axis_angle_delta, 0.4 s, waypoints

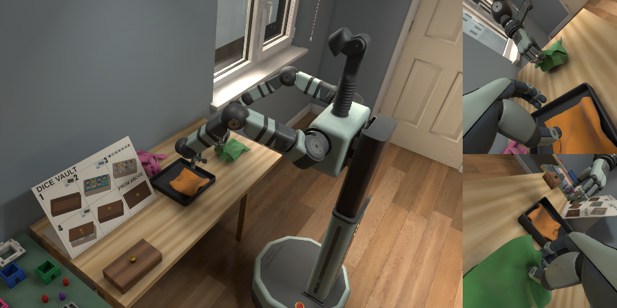R 541 56 90, -1 4 -100, 3 100 4, 0, tips 13 35 103, 18 48 105, 3 47 104, -10 44 102. L 518 292 144, 3 -8 -100, -34 94 -8, 41, tips 13 -13 104, 20 -66 105, 5 -66 105, -8 -34 55. Base. Camera -263 1276 1194, 41 -67 -62, -82 -57 8

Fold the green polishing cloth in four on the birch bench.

right position: 0.0 1.8 -0.9; rotation: -0.97 -0.03 -0.25 1.4; thumb: 0.1 1.1 -0.5; index: -0.1 -0.7 -0.3; middle: 0.0 -0.3 -0.1; ring: 0.0 0.0 0.0
left position: 0.0 0.0 0.0; gripper: 4.1; thumb: 0.0 0.0 0.0; index: 0.0 0.0 0.0; middle: 0.0 0.0 0.0; ring: 0.0 -0.1 -0.1
base: 0.0 0.0 0.0
